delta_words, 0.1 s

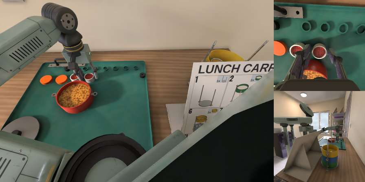R -223 405 372, 0 100 0, 100 0 7, 56. Base. Head -33 55. Camera 438, 0 82 57, 100 0 0

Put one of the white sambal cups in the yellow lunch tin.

R right 0 close 16 B500500500
